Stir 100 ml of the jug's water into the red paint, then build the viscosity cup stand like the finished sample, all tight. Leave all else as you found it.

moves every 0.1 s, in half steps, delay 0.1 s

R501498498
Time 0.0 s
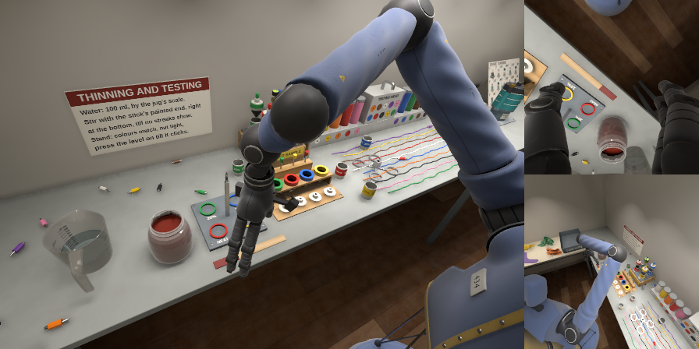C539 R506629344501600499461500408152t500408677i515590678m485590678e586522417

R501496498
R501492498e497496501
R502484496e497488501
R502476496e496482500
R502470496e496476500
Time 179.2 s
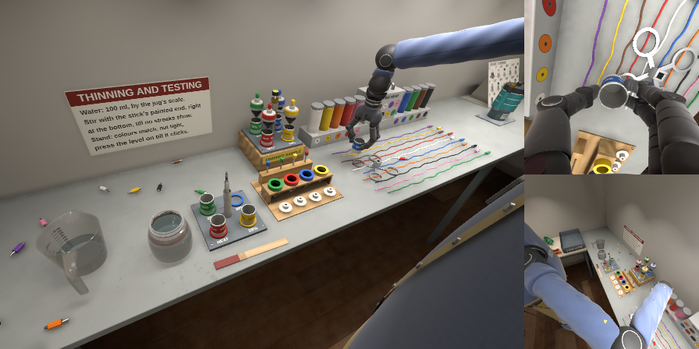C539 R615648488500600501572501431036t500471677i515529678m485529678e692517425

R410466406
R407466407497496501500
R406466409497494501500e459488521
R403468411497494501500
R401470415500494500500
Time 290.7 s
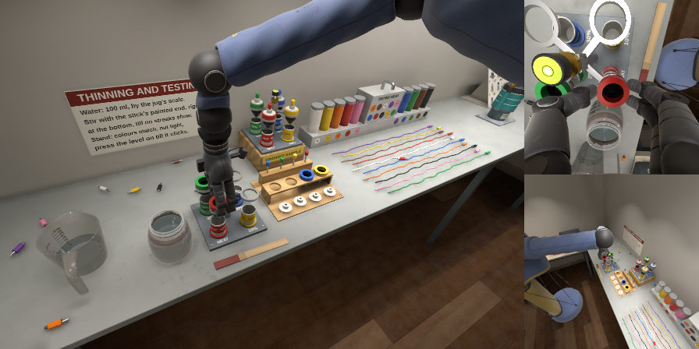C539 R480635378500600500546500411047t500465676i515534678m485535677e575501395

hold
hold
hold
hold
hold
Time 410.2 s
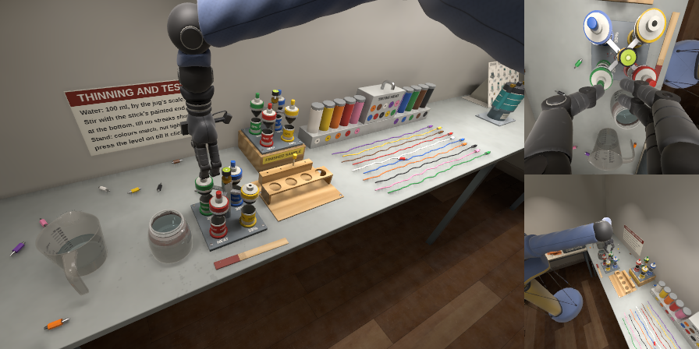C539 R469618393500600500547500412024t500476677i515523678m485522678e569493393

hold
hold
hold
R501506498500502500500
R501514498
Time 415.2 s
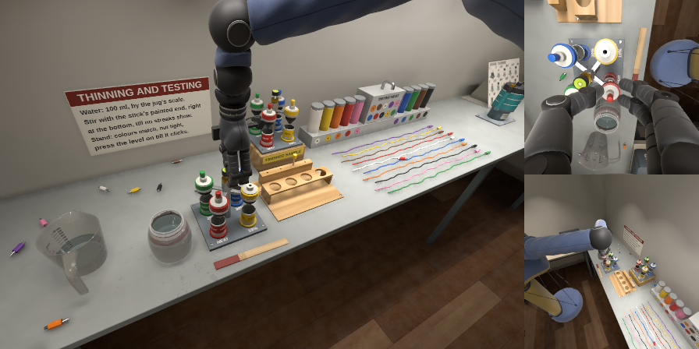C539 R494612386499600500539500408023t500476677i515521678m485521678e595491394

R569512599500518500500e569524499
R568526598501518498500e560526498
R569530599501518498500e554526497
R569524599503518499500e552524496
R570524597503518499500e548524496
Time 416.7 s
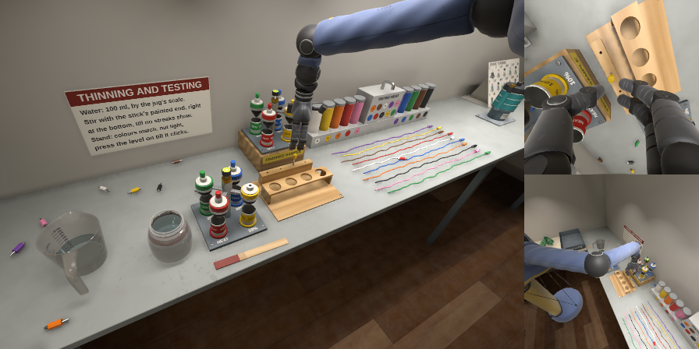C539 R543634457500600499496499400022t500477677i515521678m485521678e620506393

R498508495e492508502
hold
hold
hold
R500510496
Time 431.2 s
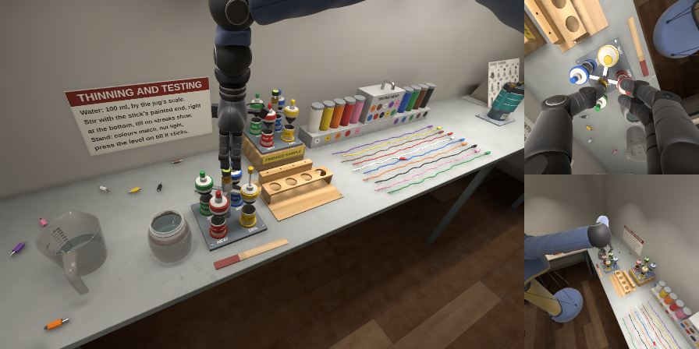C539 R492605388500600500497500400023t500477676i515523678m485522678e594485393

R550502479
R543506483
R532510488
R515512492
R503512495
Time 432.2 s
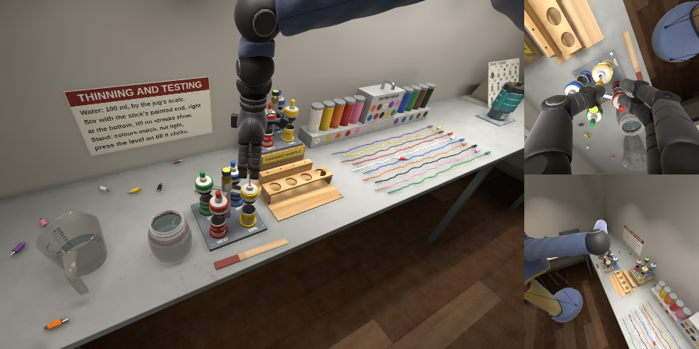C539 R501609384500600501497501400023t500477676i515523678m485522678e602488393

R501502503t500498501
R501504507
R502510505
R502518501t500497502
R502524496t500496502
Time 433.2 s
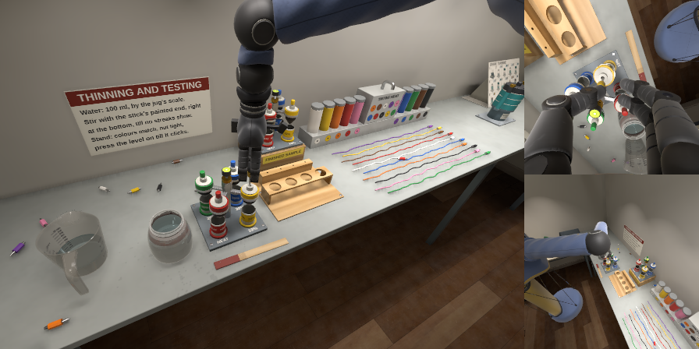C539 R501613386500600502497502400022t500478675i515523678m485522678e601490393

Rt500492504
Rt500493503
hold
Rt500503498
R501496494t500505498
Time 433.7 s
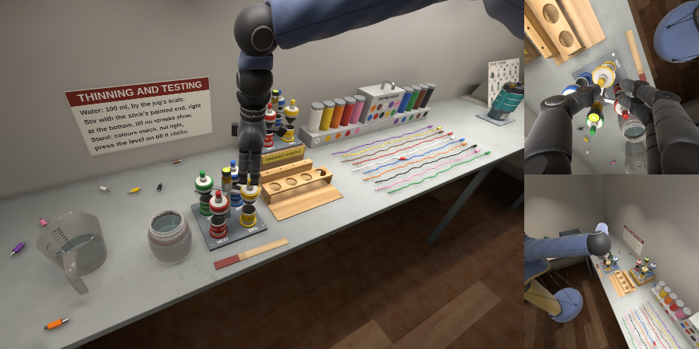C539 R501615386500600500497500400029t500471679i515523678m485522678e601491393

R501508494t500505498
R500518496
R499520497
R499516497
R499514497
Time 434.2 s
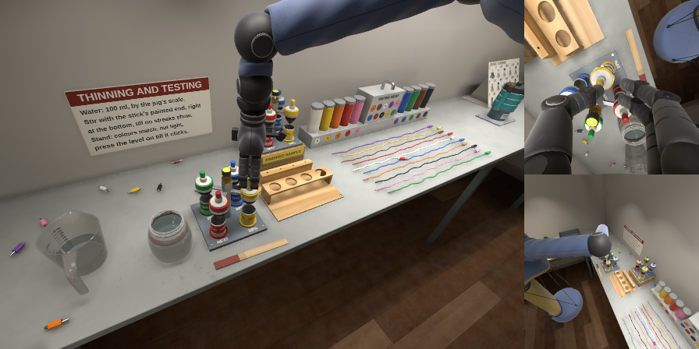C539 R501620386500600500497500400024t500476677i515523678m485522678e600493394

R499514497
R500514496
R500514496
hold
hold
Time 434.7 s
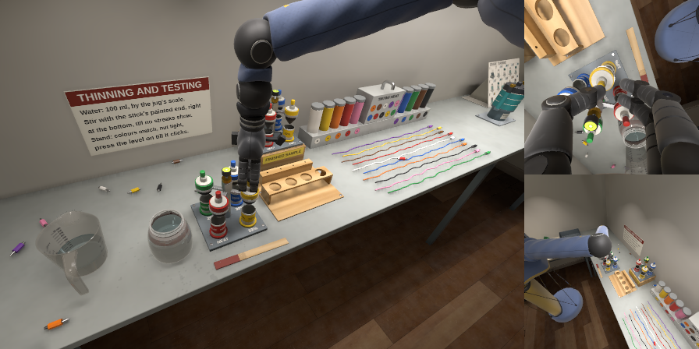C539 R501621386500600501497501400021t500479675i515523678m485522678e600494394

R502516496t500496502
R502518496
R502518496t500494503
Rt500493504
R503518495t500492504
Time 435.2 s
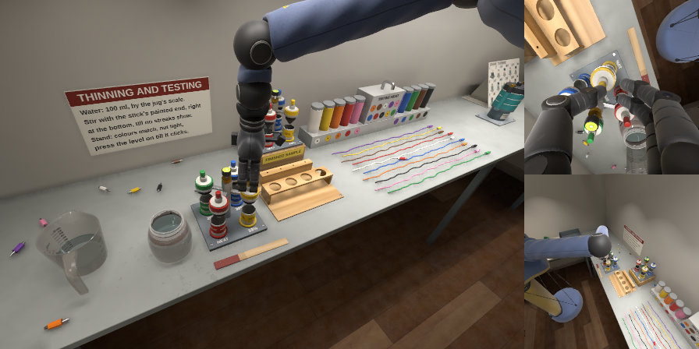C539 R501622386500600502497502400020t500480674i515523678m485522678e599495394

Rt500491504
R503516495t500485504i500504500m500505500
R503508495t500480504i500508500m500508500
R503500495t500480504
R502498496t500483503m500505500
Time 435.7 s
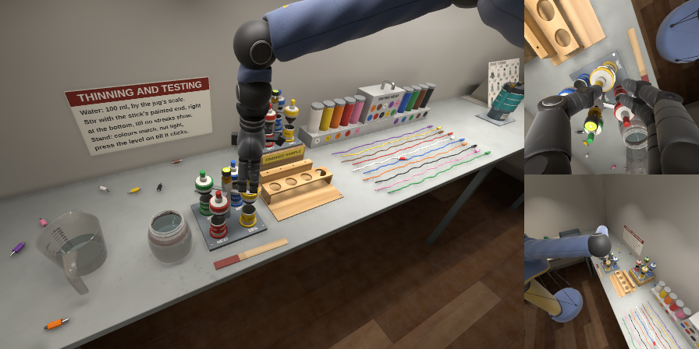C539 R501622386500600502497502400042t500464678i515529678m485528678e600495394

Rt500493501
R500488496t500502499
R501476494t500509498e504488497
R504454488t500509498e510476494
R509434480t500507499
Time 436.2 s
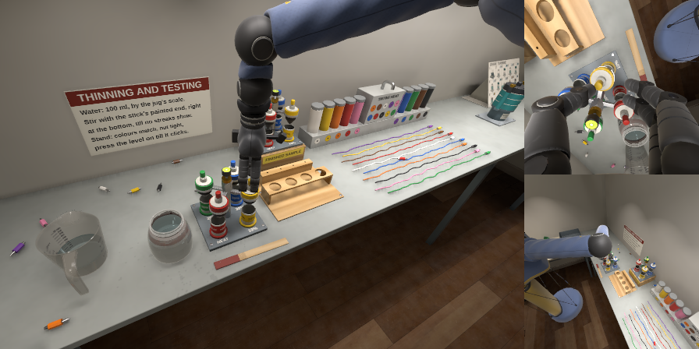C539 R502617385500600500497500400044t500465677i515531678m485531678e601492394

R517426464
R526428448
R530436441
R527444446e528474490
R519462460e512474491
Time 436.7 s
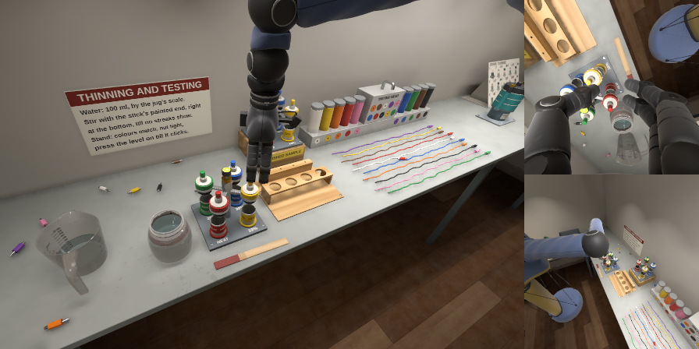C539 R508600374499600501497501400040t500468677i515531678m485531678e610484391

R509476475e508476493
R505488487e501480494
R502492492e501482494
R503494495e500490496
hold
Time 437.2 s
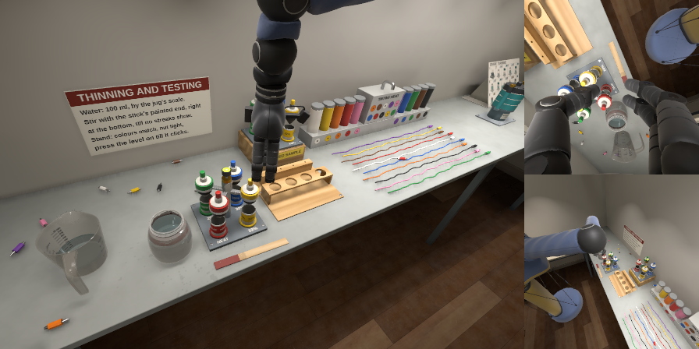C539 R510597370500600500497500400040t500468677i515531678m485531678e610478389

hold
hold
hold
hold
hold
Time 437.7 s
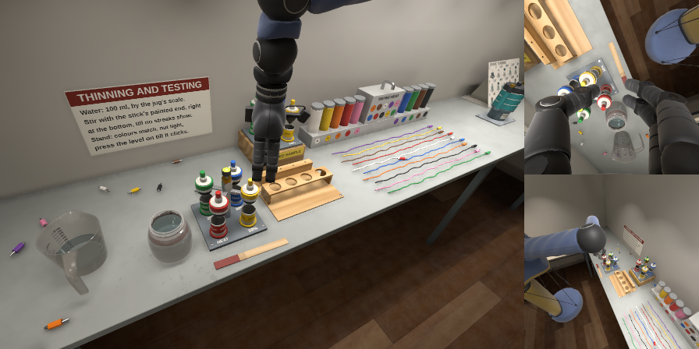C539 R510597370500600500497500400040t500468677i515531678m485531678e610478389

hold
hold
hold
hold
hold
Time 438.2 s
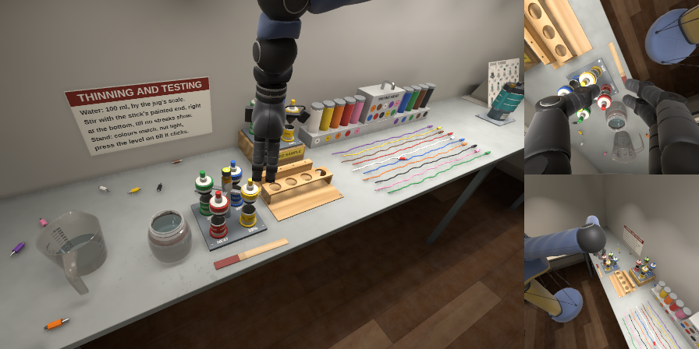C539 R510597370500600500497500400040t500468677i515531678m485531678e610478389

hold
hold
hold
hold
hold
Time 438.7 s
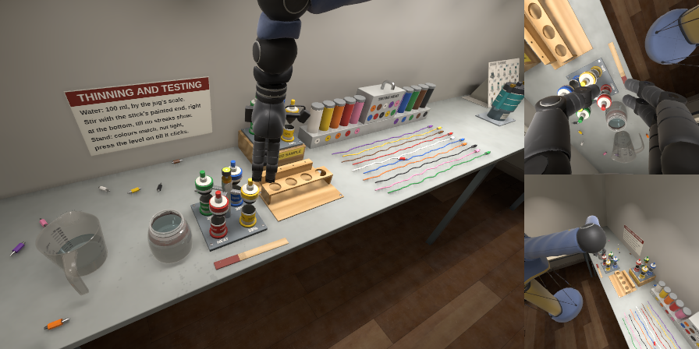C539 R510597370500600500497500400040t500468677i515531678m485531678e610478389

done
